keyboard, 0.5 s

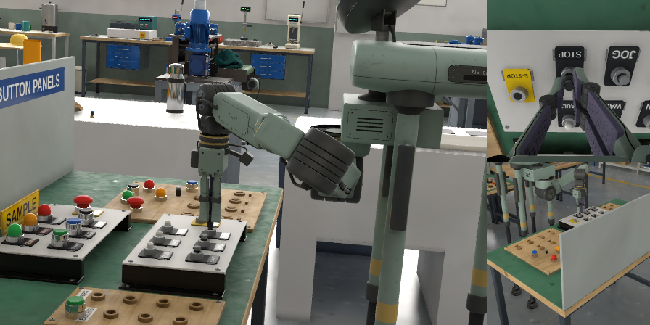R -46 443 1588, 0 100 1, -12 1 -99, 11. Base. Camera 532, 1 20 98, 100 -6 0

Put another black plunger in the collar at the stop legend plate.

> f11 x11
